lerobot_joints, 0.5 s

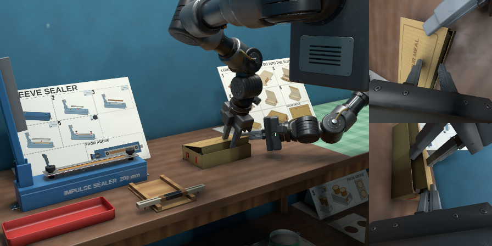R joints 36 35 -101 92 44 -8 -34, 526 -98 68, 78 61 -14, 20 -3 98, 1. L joints 83 -7 -121 87 -59 -29 87, 520 -24 71, 40 -5 -91, -91 11 -41, 35. Torso joints 814. Base. Camera -428 885 498, 76 -59 -27, -62 -79 -4
{"right_j1.pos": 35.7, "right_j2.pos": 35.1, "right_j3.pos": -100.8, "right_j4.pos": 91.7, "right_j5.pos": 44.4, "right_j6.pos": -7.7, "right_j7.pos": -34.1, "right_grip.pos": 1, "left_j1.pos": 83.2, "left_j2.pos": -7.0, "left_j3.pos": -121.0, "left_j4.pos": 87.0, "left_j5.pos": -58.6, "left_j6.pos": -29.2, "left_j7.pos": 86.9, "left_grip.pos": 32, "t1.pos": 813.5, "forward.pos": 0.0, "left.pos": 0.0, "turn_left.pos": 0.0}

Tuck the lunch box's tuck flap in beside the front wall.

{"right_j1.pos": 35.8, "right_j2.pos": 35.7, "right_j3.pos": -101.0, "right_j4.pos": 92.5, "right_j5.pos": 44.2, "right_j6.pos": -7.4, "right_j7.pos": -34.3, "right_grip.pos": 14, "left_j1.pos": 83.4, "left_j2.pos": -6.6, "left_j3.pos": -119.4, "left_j4.pos": 85.5, "left_j5.pos": -59.8, "left_j6.pos": -23.4, "left_j7.pos": 85.3, "left_grip.pos": 46, "t1.pos": 813.5, "forward.pos": 0.0, "left.pos": 0.0, "turn_left.pos": 0.0}
